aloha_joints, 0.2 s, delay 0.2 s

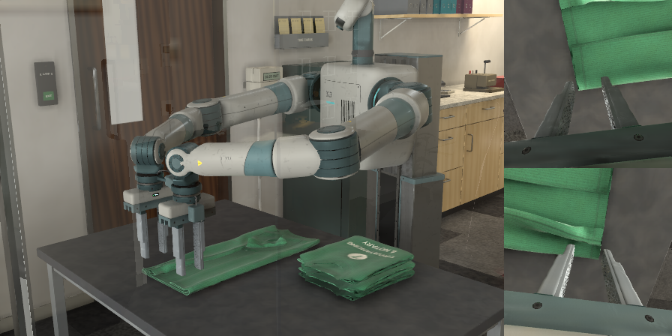R joints 84 -5 -91 44 86 -85 -56, 737 68 63, 0 0 -100, 96 27 0, 42. L joints 83 33 -91 82 85 -85 -24, 692 212 62, 0 0 -100, -96 -28 0, 41. Torso joints 666. Base. Camera 1114 1440 610, -42 -88 -23, -90 44 -2
[1.456, 0.575, -1.585, 1.437, 1.480, -1.479, -0.423, 0.32, 1.464, -0.092, -1.590, 0.775, 1.500, -1.488, -0.977, 0.33, 0.666, 0.000, 0.000, 0.000]

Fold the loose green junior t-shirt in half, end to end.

[1.423, 0.565, -1.591, 1.428, 1.456, -1.451, -0.418, 0.32, 1.434, -0.097, -1.600, 0.765, 1.483, -1.461, -0.978, 0.33, 0.665, 0.000, 0.000, 0.000]
